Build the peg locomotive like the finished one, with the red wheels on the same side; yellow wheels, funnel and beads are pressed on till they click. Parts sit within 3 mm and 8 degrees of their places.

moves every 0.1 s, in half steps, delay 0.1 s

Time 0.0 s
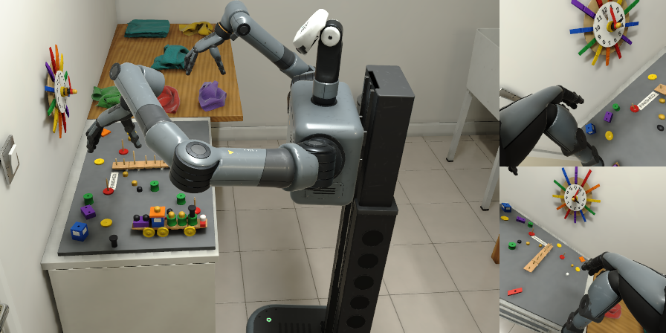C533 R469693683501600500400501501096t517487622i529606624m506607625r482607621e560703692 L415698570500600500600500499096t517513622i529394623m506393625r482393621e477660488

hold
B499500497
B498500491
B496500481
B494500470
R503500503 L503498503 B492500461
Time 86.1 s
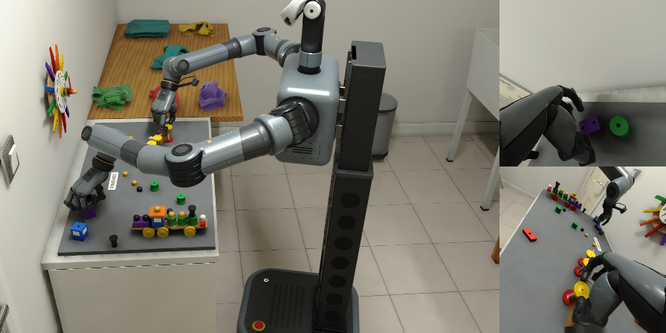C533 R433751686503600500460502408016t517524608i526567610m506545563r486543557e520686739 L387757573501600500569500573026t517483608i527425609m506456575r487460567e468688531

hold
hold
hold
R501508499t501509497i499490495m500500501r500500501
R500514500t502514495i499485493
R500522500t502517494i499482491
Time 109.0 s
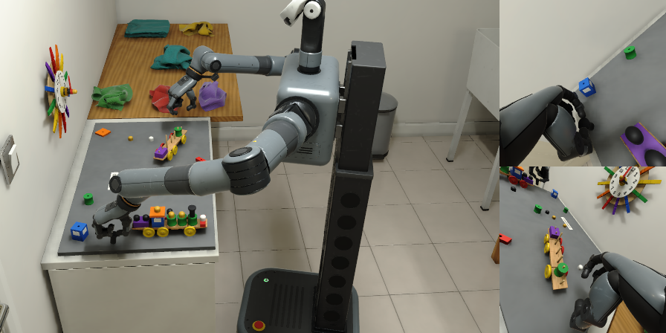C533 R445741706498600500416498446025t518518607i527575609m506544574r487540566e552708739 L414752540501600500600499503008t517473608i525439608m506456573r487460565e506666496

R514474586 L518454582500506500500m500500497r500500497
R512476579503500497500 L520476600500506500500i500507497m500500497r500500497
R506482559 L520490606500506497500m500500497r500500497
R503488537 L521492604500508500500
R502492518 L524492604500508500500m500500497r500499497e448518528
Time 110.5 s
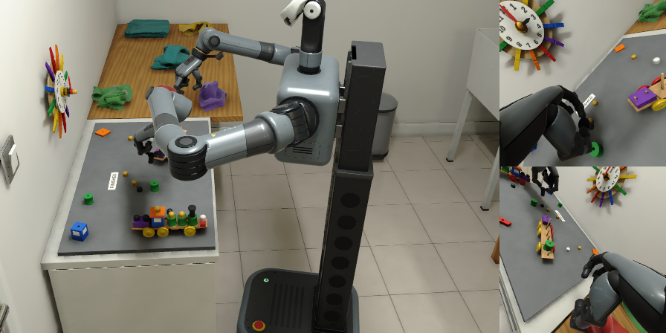C533 R448735727500600500416500445025t518518607i527575609m506544574r487540566e554704741 L430738623501600500599499483009t517472608i525439609m506455564r487458557e466680533

L524490604500508500500
L523490606501508501500
L522492603501508501500
L524490604500508500500
L524490604500508500500
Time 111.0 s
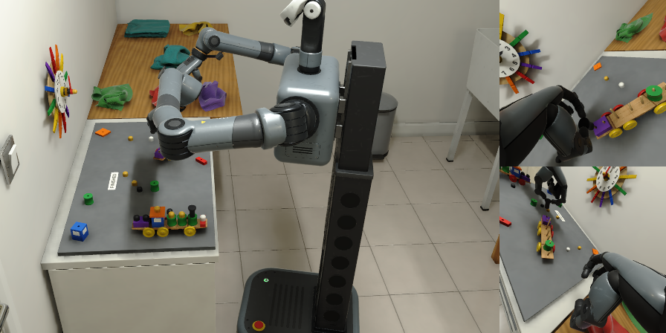C533 R448735727500600500416500445025t518518607i527575609m506544574r487540566e554704741 L436736652501600499597499476009t517472608i525439609m506455564r487458557e459681559

L521492604501508501500
L522494603503508500500
L521504593503506500500
L517518578501506501500e519514575
L509530548
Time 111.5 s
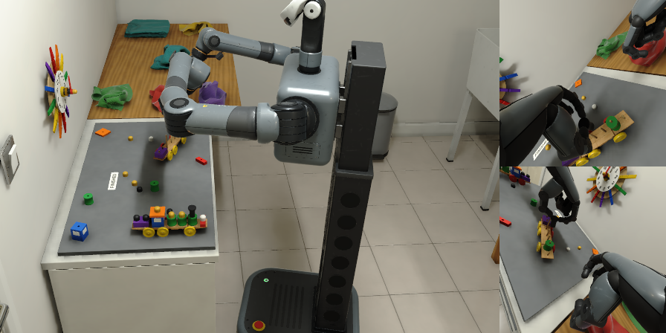C533 R448735727500600500416500445025t518518607i527575609m506544574r487540566e554704741 L441735680501600499595499470009t517472608i525439609m506455564r487458557e462681584

L503534517
L499524501
hold
hold
hold
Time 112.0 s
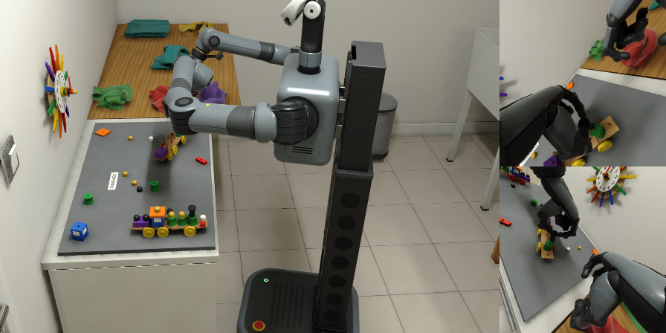C533 R448735727500600500416500445025t518518607i527575609m506544574r487540566e554704741 L442741684501600500595499469009t517472608i525439609m506455564r487458557e463684587

L497504500494500486500
L494506503490500473500
L496506501493500479500
L499508501
L500508500
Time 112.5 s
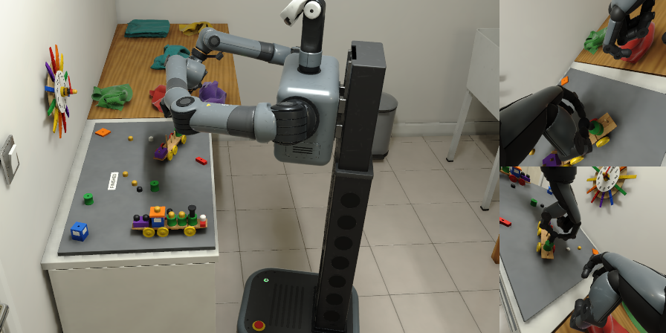C533 R448735727500600500416500445025t518518607i527575609m506544574r487540566e554704741 L442742684514599495594485469009t517472608i525439609m506455564r487458557e464685589

L501508499
L501510499
L500508500
L500504500
hold
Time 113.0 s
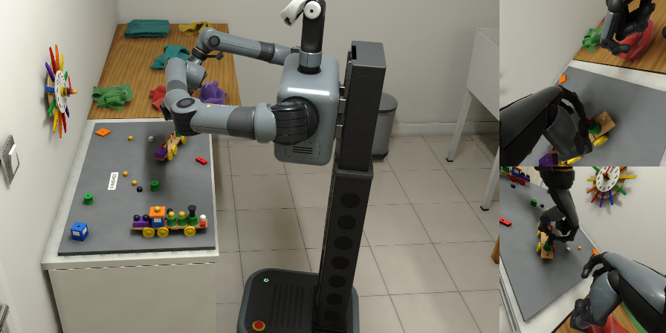C533 R448735727500600500416500445025t518518607i527575609m506544574r487540566e554704741 L442744684514599495594485469009t517472608i525439609m506455564r487458557e464686589

hold
Lt501497499i500504499
Lt500500499i500501500
Lt500501500i500499500
Lt500502500i500498500
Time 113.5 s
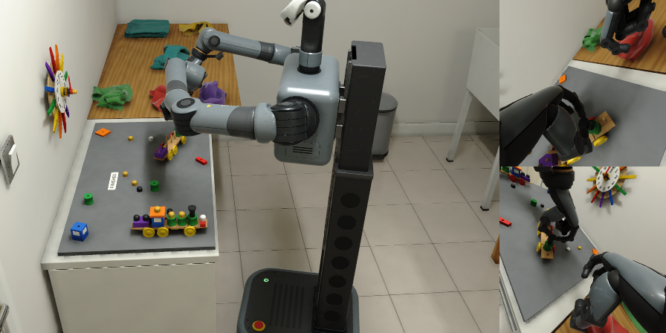C533 R448735727500600500416500445025t518518607i527575609m506544574r487540566e554704741 L442744684514599495594485469009t517472608i525439609m506455564r487458557e464686589

Lt500503500i500497500
Lt500505500i501493500m500500502r500501502
Lt500509500i501489500m500500506r500501505
Lt500507500i501490500r500501505
Lt500504500m500500506r500501506
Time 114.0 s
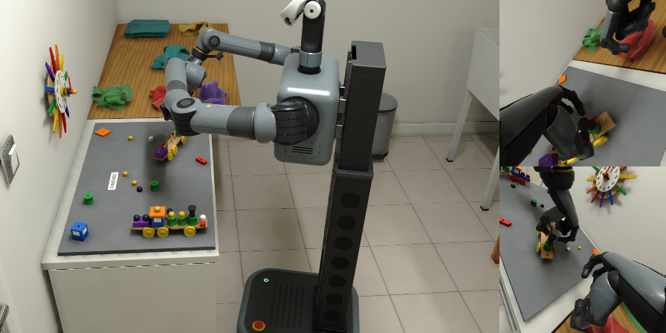C533 R448735727500600500416500445025t518518607i527575609m506544574r487540566e554704741 L442744684514599495594485469023t517482608i526428609m506456569r487459561e464686589

Lm500501505r500501505
L497490497
L496468493m500500503r500500502
R498500487 L484462473501498501500
R494500466 L467476445
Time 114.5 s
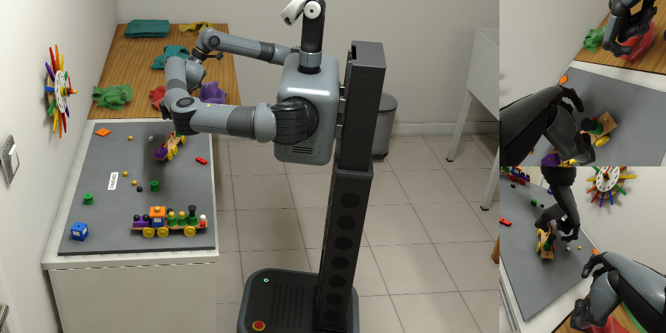C533 R448735727500600500416500445025t518518607i527575609m506544574r487540566e554704741 L440739682513599495594486469025t517482608i526426609m506456575r487460566e463683587

R491502441 L454496424500496503500e481504428
R488506418 L448510416500496503500e485510424
R486508405 L447516414500496503500e489510422
R485506401 L447516417501496504500e495510422
R487508401 L448518416500494503500
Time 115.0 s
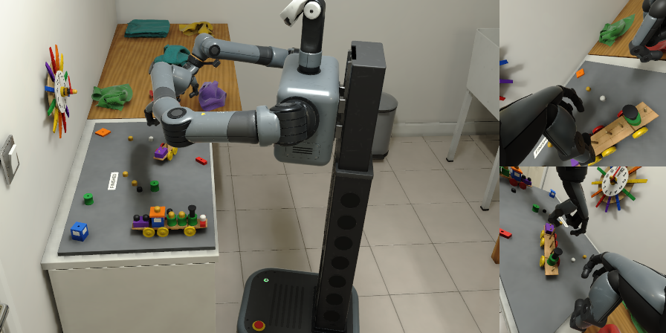C533 R445736708500600501416501446025t518518607i527575609m506544574r487540566e549705740 L428741662511599496595489472025t517482608i526426609m506456575r487460567e460685566

R486506400 L447516414500494503500
R485508401 L447518414500496503500
R485506401 L448516416500496503500
R486506400i500499500 L448516416501496504500
R486508400 L449516417501496504500
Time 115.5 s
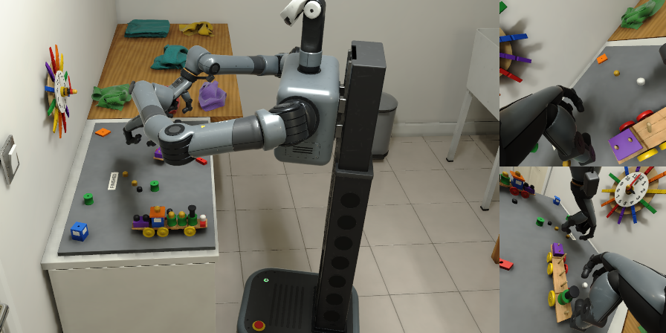C533 R441738678500600501416501446025t518518607i527575609m506544574r487540566e536711736 L412746636507600498597492477025t517482608i526426609m506456575r487460567e462686547

R486508400 L448516416500496503500
R485506401 L447516417500496503500
R485506401 L445516416501494504500
R485508401 L447518414501494504500
R485508401 L448516416501496504500e519510460
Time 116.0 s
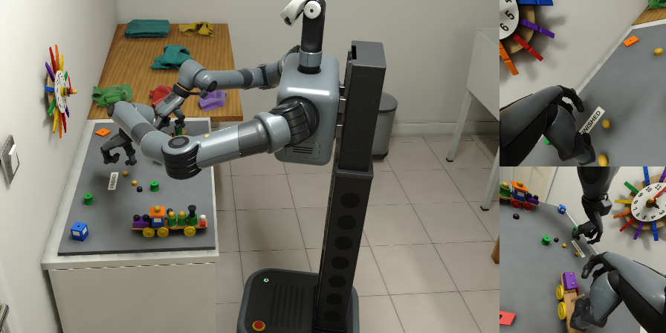C533 R438740653500600501416501446025t518518607i526574609m506544574r487540566e519719725 L399750615504600499598496481025t517482608i526426609m506456575r487460567e467686533

R485506401 L448516416500496503500
R486506403 L449516417500496503500
R487506401500500500500 L451514424501496504500
R487510401 L460514435501496504500
R485514404 L471510452
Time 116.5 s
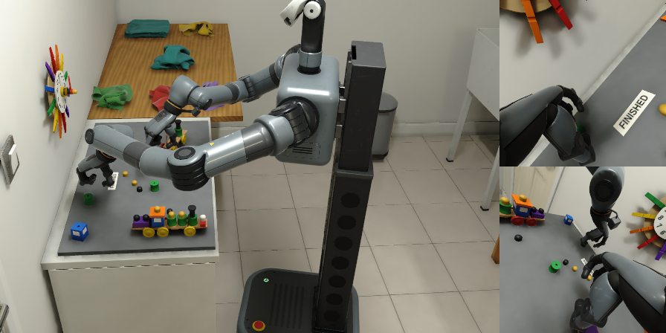C533 R434742622500600502416501446025t518518607i526574609m506544574r487540566e502723707 L385755591501600499599499485025t517482608i526426609m506456575r487460567e471688526

R489526420 L484506473
R492544442 L493500490
R495550468
R498544487
R500530497 L501500501
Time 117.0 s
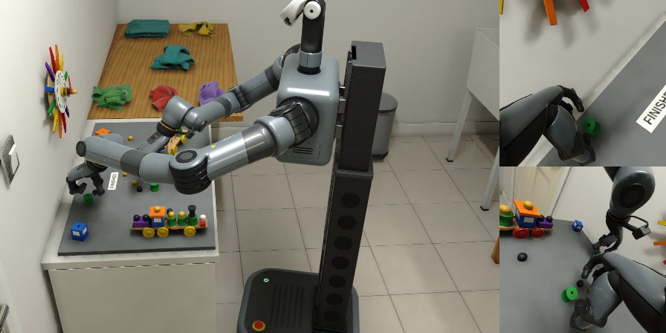C533 R432752608500600502416501446025t518518607i526574609m506544574r487540566e499726697 L383756587501600500599499485025t517482608i526426609m506456575r487460567e471688525

R501514501 L501500501500498500500
hold
hold
hold
R499514501t500505500i500495500 L500500500
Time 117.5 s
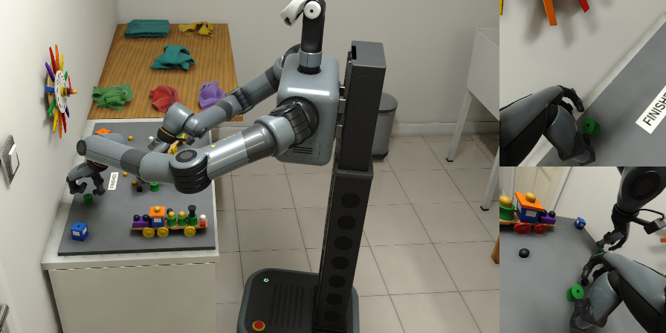C533 R432754608499600502416500445024t518518607i526574609m506544574r487540566e500726697 L383756588501600499599499486025t517482608i526426609m506456575r487460567e471688525

R499528501
R500528500i500495500
R500518500i500495500
R500510500t500502500i500495500
Ri499495500
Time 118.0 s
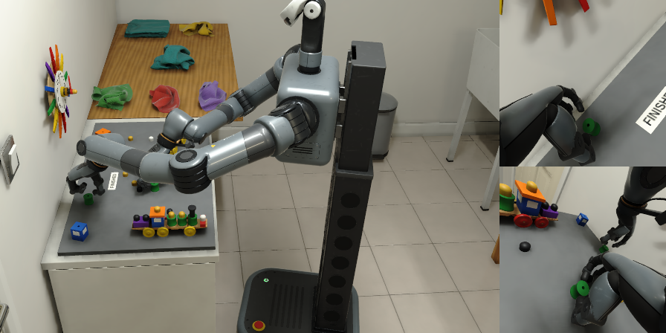C533 R432760609499600502416500446015t518523607i526566609m506544574r487540566e501728697 L383756588501600500599499486025t517482608i526426609m506456575r487460567e471688525

Rt499503500i499495500
Rt500499500i500499500
Rt500502499i500498498m500500499r500500499
R501496501t501505498i500495497m500500497r500500497
R503478508t501507498i500494497
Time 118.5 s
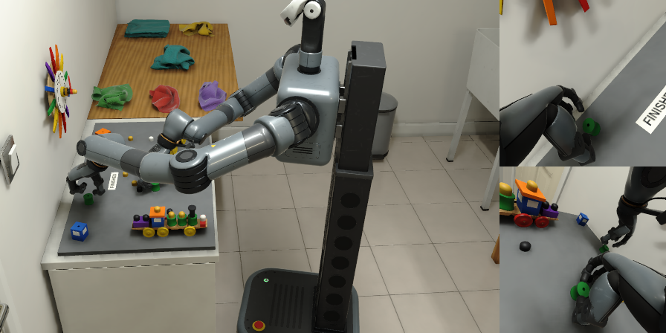C533 R432759609499600502416500445012t518526607i526564609m506544573r487540564e501728697 L383756588501600500599499486025t517482608i526426609m506456575r487460567e471688525

R503460523m500500497r500500497
R505454552t500507498i499491496m500500497r500500497
R509458579m500500497
R511460595t501506498m500500497r500500497
R511462597
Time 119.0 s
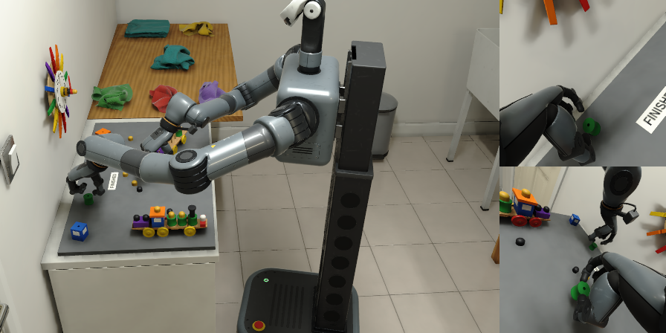C533 R434747627499600501416500446011t517527607i526564609m506544568r487540560e506725709 L383756588501600500599499486025t517482608i526426609m506456575r487460567e471688525

R513462596m500500497r500501497
R511462597
R511462597
R511462597m500501498r500501498
R513464596e547460555
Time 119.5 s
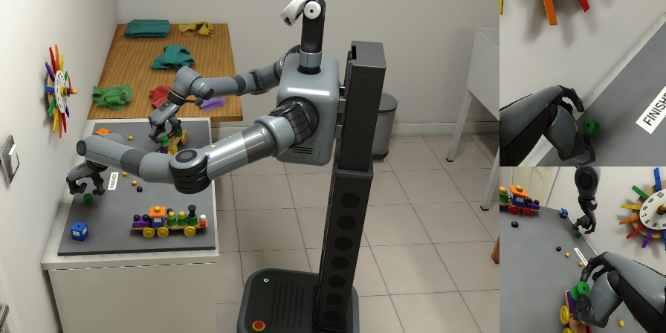C533 R437737654500600501416500446011t517527607i526565609m506545565r487542557e518718726 L383756588501600500599499486025t517482608i526426609m506456575r487460567e471688525

R511470595
R510494582
R506524562
R505538535
R502538513
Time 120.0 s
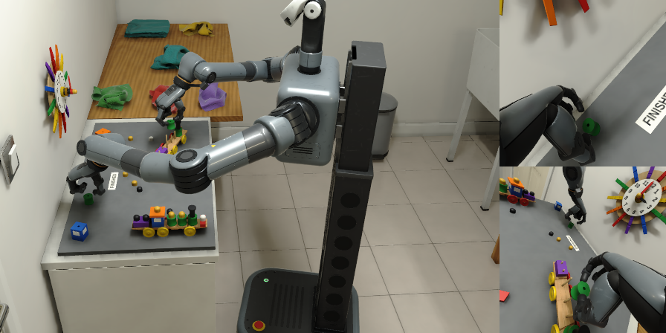C533 R439740671500600501416501446011t517527607i526565609m506545564r487542556e530712734 L383756588501600500599499486025t517482608i526426609m506456575r487460567e471689525

R499524501
hold
hold
hold
R500504497499500504500
R499508496499500507500
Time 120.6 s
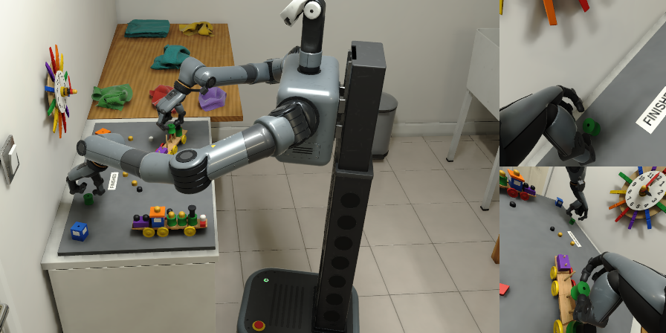C533 R438742671500600501416500446011t517527607i526565609m506545564r486542556e532714734 L383756588501600500599499486025t517482608i526426609m506456575r487460567e471689525

R499508496500500506500
R499508499
R500512500
R500512500
R500508500
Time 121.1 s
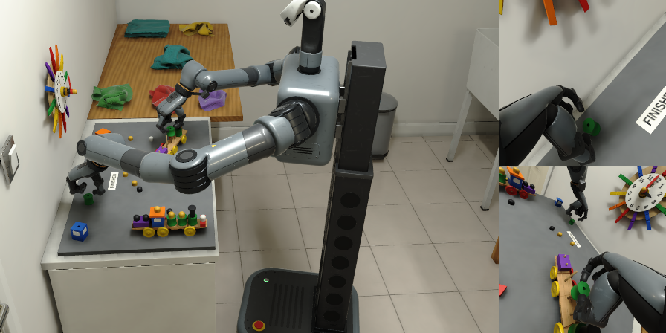C533 R438746670496600501416497446011t517527607i526565609m506545564r487542556e533715733 L383756588501600500599499486025t517482608i526426609m506456575r487460567e471689525

R500506500
hold
hold
hold
R503510500
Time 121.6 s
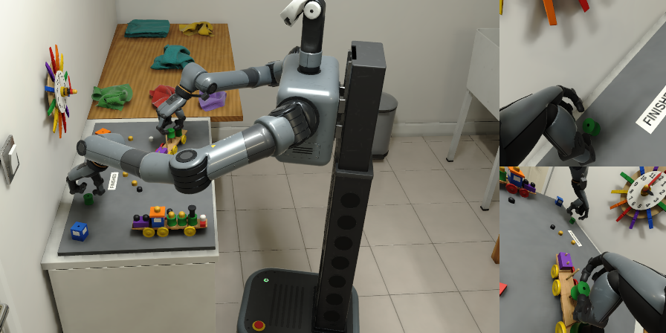C533 R438746670497600501416497446011t517527607i526565609m506545564r486542556e533715733 L383756588501600500599499486025t517482608i526426609m506456575r487460567e471689525

R503522500
R500526500
R500524500
R500518500
R500512500
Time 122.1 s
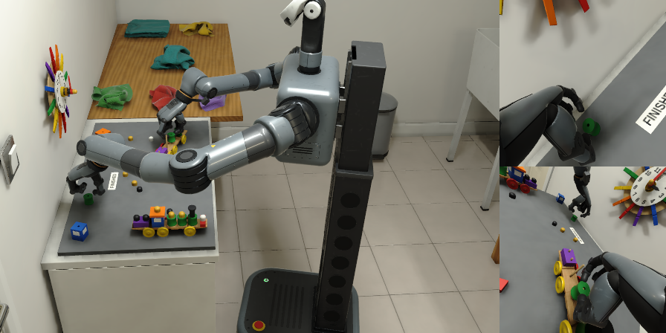C533 R438752670497600501416498446011t517527607i526565609m506545564r487542556e534717732 L383756588501600500599499486025t517482608i526426609m506456575r487460567e471689525

hold
Rt502505498m500500499r500501500
hold
hold
Rt501503499i500495498 L500514500t500495500i500505500
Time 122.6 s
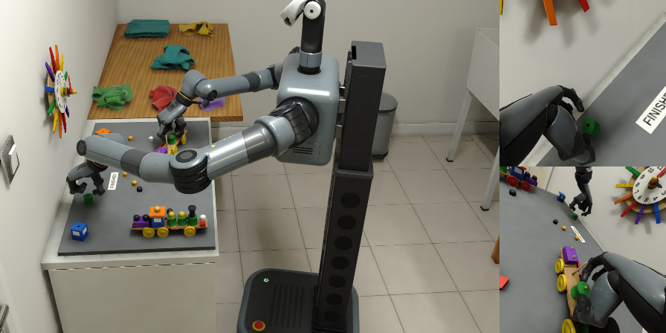C533 R438753670497600501416497446012t518527607i526564609m506545563r486543556e535718732 L383756588501600500599499486025t517482608i526426609m506456575r487460567e471689525

Rt499500500i500499500m500500501r500499500 L503526500
Rt499499500i500501500 L503526500501502499500t500495500i500505500
Rt499498500i500502500 L500518500i500505500
Rt500497500i500502500 L500510500500500500500i500505500
R501496499t500497500i500503500 Lt500498500i500506500
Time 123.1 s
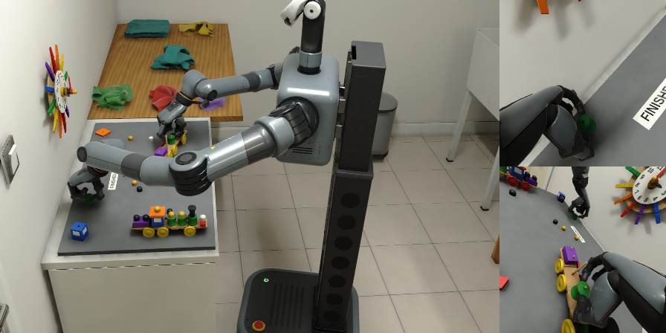C533 R438753670497600501416497446015t517525607i526567610m506545564r487542556e535718732 L383761588501600500599499485016t517477608i526433609m506456575r487460567e471691526

R501476499t501495500i501506499m500499504r500499504 Lt500497500i500506500
R500452503t500497500m500499507r500498506 Lt500500499i500501499
R504432518t500498500i500503499m500499507r500498506 Lt500498499i500502498m500500499r500500499
R509422539m500500506r500499506 L500496500t501495498i500505497m500500497r500500497
R515438568m500500504 L504480507t501493498i500507497
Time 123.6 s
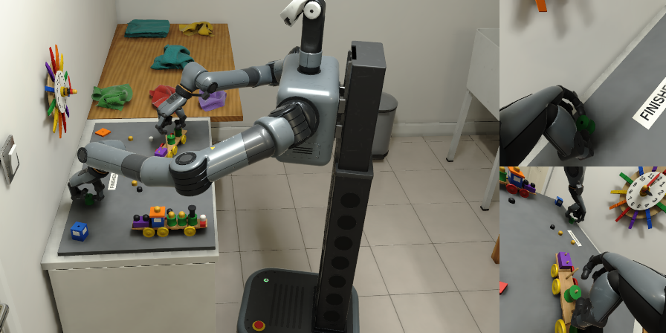C533 R438741673496600501416497446021t517520607i526572609m506544571r487540562e535711736 L383761588501600500599499485013t517476608i526436609m506456575r487460566e471691526

R519464589500500497500r500500503 L513462518m500500497r500500497
R522480600 L530462543500502500500t501493498i500509497m500500497r500500497
R521486602501500496500m500500501 L543470567500504500500m500500497r500500497
R520488600 L552478579500506500500m500500497r500500497
R518490590500500497500 L555478581500506500500m500500497r500500497
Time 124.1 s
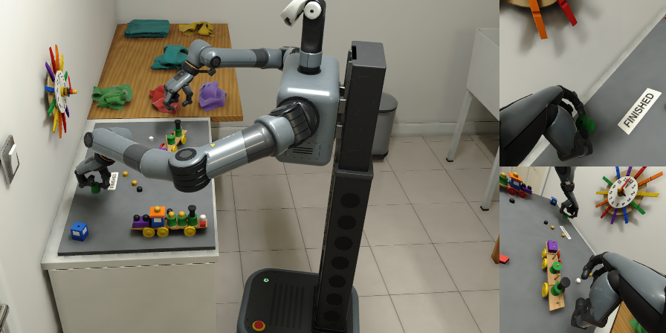C533 R444733701499600501416499446021t517520607i526572609m506544575r487540566e548701742 L392753601501600500599499483011t517474608i525436610m506456569r487460561e470687527

R516492569500500497500 L555478581500504500500
R510494547 L555478581500504500500m500500497r500499498
R505496524501500499500 L553478583499504499500
L555480581499506499500m500500497r500499499
L555480581500506500500
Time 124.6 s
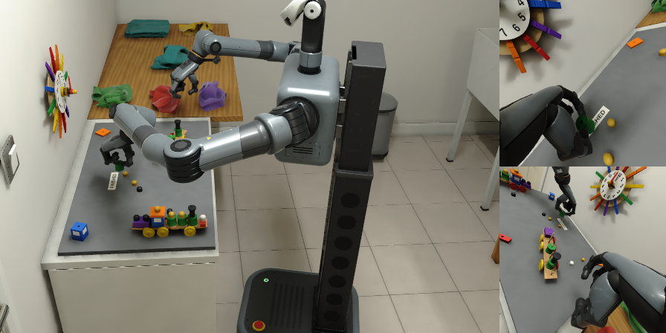C533 R446732712500600501416500446021t517520607i526572609m506544575r487540566e552699742 L406747624501600500598499478011t517474608i525436610m506456565r487459558e465686537

L555478581500504500500m500499498r500499499
L555478581500504500500e485504553
L553478583500506500500
L553480583
L555478581500504500500
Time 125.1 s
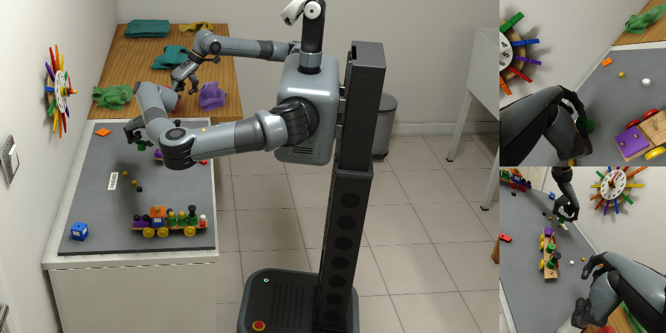C533 R446732712500600501416501446021t517520607i526572609m506544575r487540566e552699742 L421741647501600500597499474012t517474608i525436610m506455563r487458557e461685552

L553478580500506500500
L553478580
L555480581501504499500
L552484579501506499500
L545504566e508506561
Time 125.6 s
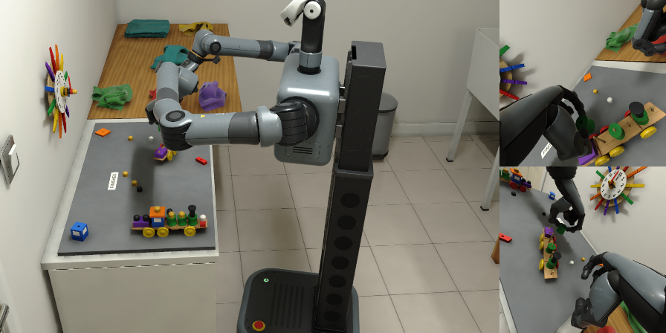C533 R446732712500600501416501446021t517520607i526572609m506544575r487540566e552699742 L434736667502600500596498470012t517474608i525436610m506455563r487458557e460683572

L535528550501502501500e511520549
L520538528
L506534508
L500522500
hold
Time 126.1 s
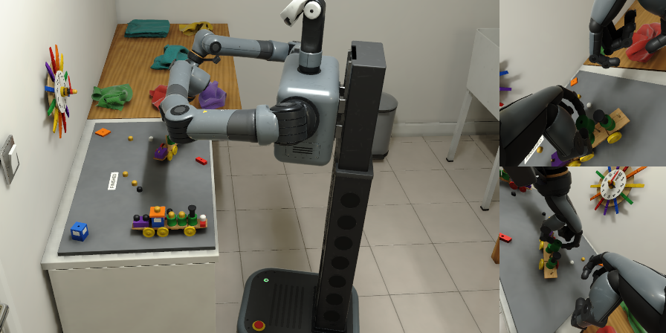C533 R446732712500600501416501446021t517520607i526572609m506544575r487540566e552699742 L440743676501600500595499469012t517474608i525436610m506455563r487458557e461687579

hold
hold
L497506500
L497514500
L499516501
L500512500
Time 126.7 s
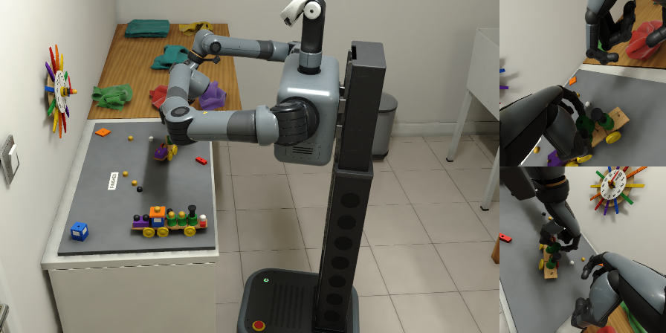C533 R446732712500600501416501446021t517520607i526572609m506544575r487540566e552699742 L440745677501600500595499469012t517474608i525436610m506455563r487458557e462688579

L500508500
L500506500
hold
hold
hold
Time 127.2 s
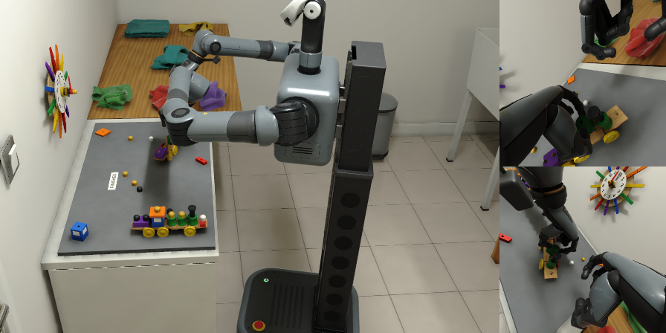C533 R446732712500600501416501446021t517520607i526572609m506544575r487540566e552699742 L439747677501600500595499469012t517474608i525436610m506455563r487458557e462688579

L501512499
L500524497
L499528499
L500524500
L501518501
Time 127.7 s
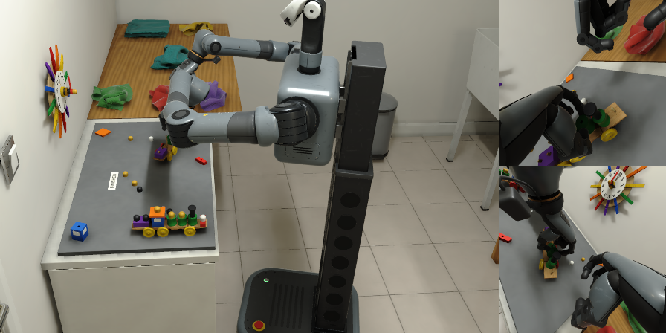C533 R446732712500600501416501446021t517520607i526572609m506544575r487540566e552699742 L439752677501600500595499469012t517474608i525436610m506455563r487458557e462691579

L501512501
hold
hold
hold
Lt501497499i500505498
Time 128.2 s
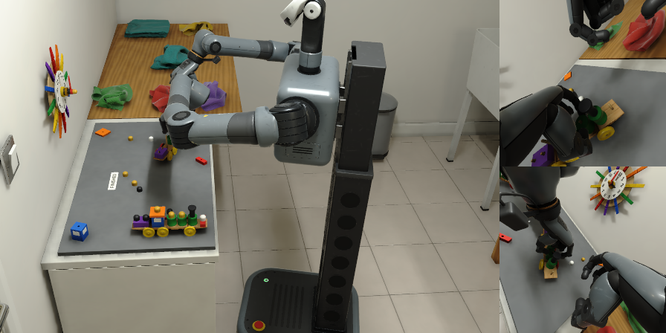C533 R446732712500600501416501446021t517520607i526572609m506544575r487540566e552699742 L440754677501600500595499469012t517474608i525436610m506455563r487458557e462691580

Lt499500500i500501500
Lt500501500i500499500
Lt500502500i500498500
Lt500503500i500498500
Lt500503500i500498500
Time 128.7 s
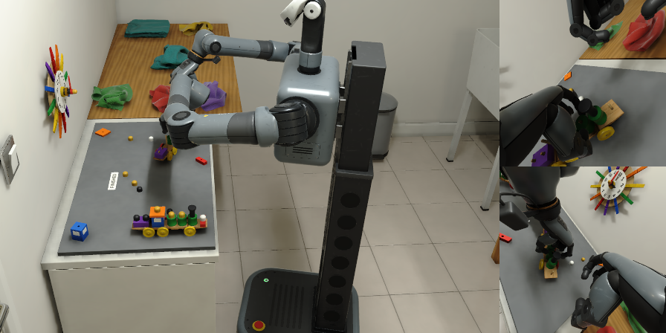C533 R446732712500600501416501446021t517520607i526572609m506544575r487540566e552699742 L440754677501600500595499469015t517475608i526434610m506455563r487458557e462691580

Lt501506499i501493499m500501504r500501504
Lt501503500i501494499m500502507r500502506
Lm500501508r500502506
Lt500499500i500499500m500500506r500501506
R498502490 L500488497m500500505r500500504
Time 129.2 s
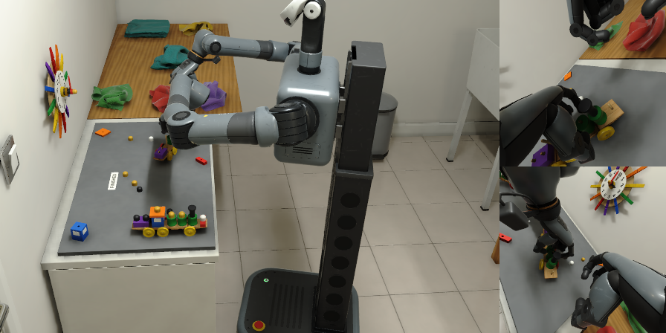C533 R446732712500600501416501446021t517520607i526572609m506544575r487540566e552699742 L440754677501600500595499469022t517480608i526427609m506457571r487460563e462691580

R495508470 L500468494m500500503
R492514448 L493458476500498500500m500500502e493488476
R489518425 L482462446500492500500r500500501
R488520415 L476480421500488500500
R488520415 L473500407499488499500
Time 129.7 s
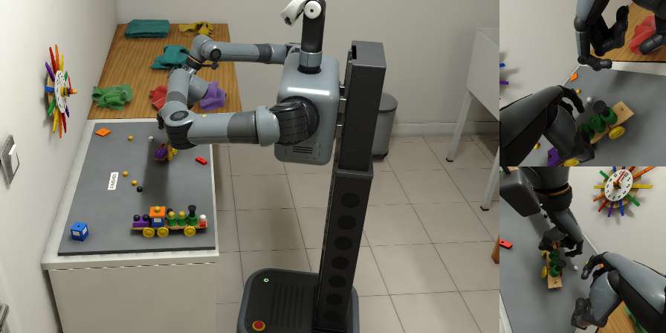C533 R444735699500600501416501446021t517520607i526572609m506544575r487540566e546702741 L437746669501600501596500473021t517479608i526427609m506456575r487460566e460688570

R489518428 L472510406499488499500
R492512451 L472512406500486500500
R495506473 L473514407499486499500e507502421
R500502489 L473514407499486499500e513506423
L472512406499486501500
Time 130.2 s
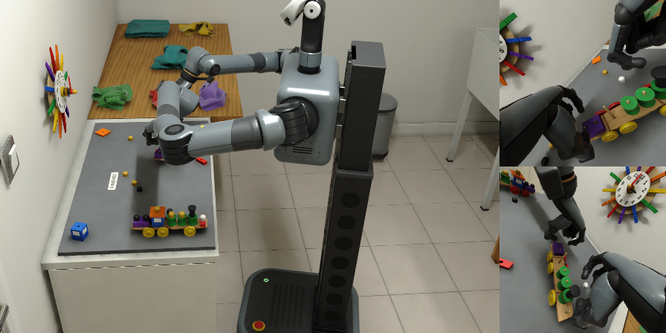C533 R442738685500600501416501446021t517520607i526572609m506544575r487540566e541706739 L429749640501600500599499486021t517479608i526427609m506456575r487460567e462688548

L472512406499486501500
L472512406499488499500
L472514406499488499500
L473514410500488500500
L476518415500488500500
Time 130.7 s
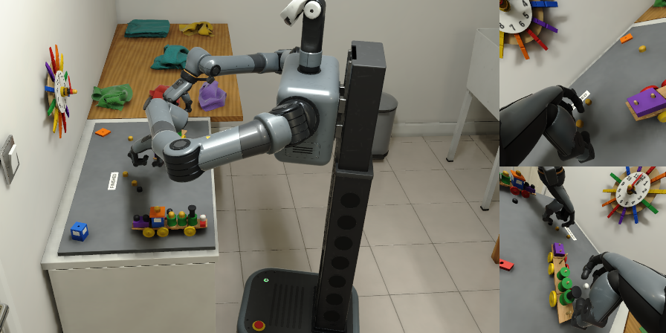C533 R442739685500600501416501446021t517520607i526572609m506544575r487540566e541706739 L423752617501600500600499497021t517479608i526427609m506456575r487460567e469685528

R500500500 L481524437500490500500
L491532466
L497526489
L499512499
hold
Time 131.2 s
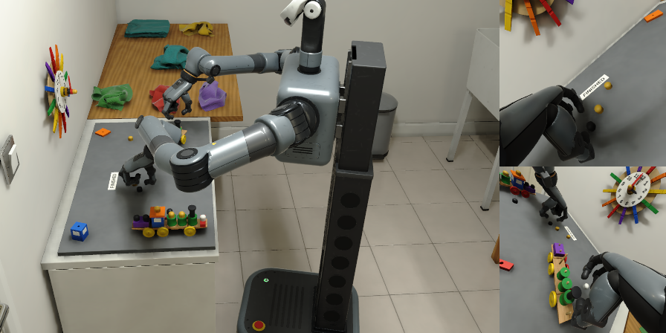C533 R442739685500600501416501446021t517520607i526572609m506544575r487540566e541706739 L420759605501600500600499503021t517479608i526427609m506456575r487460567e472686523

hold
R500514500t500503500i500497500 Lt500498500i500503500
R500528500t500505500i499495500 Li500502499r500500499
R500528500 Li500502500r500499500
R500518500i499495500 Li500502500r500500499
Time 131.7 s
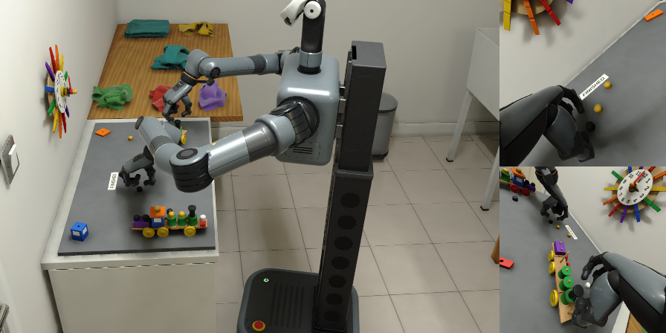C533 R442743685500600501416501446015t517524607i526568609m506544575r487540566e541707739 L420759605501600500600499503018t517478608i526430609m506456575r487460566e472686523

R500508500i499495500 Lt501497499i500504499m500500498r500500498
Rt500502500i499495500 Lt500501500i500501500m500499500r500501500
Rt500502500i499495500 Lt500500501i500499500m500500501r500500501
Rt500503500i499495500
Rt500504500i499495500
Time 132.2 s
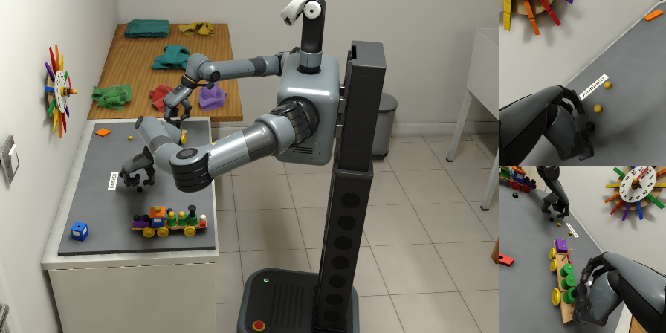C533 R442744685500600501416501446009t517527608i525561609m506544575r487540566e542708739 L420759605501600500600499503017t517477608i526431609m506456575r487460566e472686523

Rt500500499i500499499 Lt500500499
Rt501502499i500497498m500500498r500501499 Lt500500499
R500502500t501505498i500495497m500500497r500500497
hold
Rt501506498i500493497m500500497r500500497
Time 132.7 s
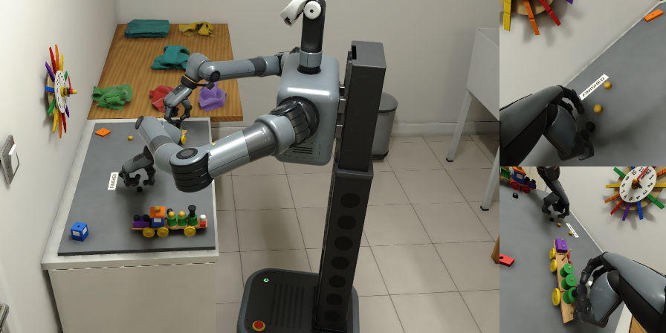C533 R442744685500600501416501446008t517528608i525561609m506544572r487540564e542708739 L420759605501600500600499503017t518477607i526430609m506456575r487460567e472686523

Rm500500497r500500497
Rm500500497r500500497
Rm500500497r500500497
hold
Rm500500497r500501497 L500510500499498499500t500495500i500505500
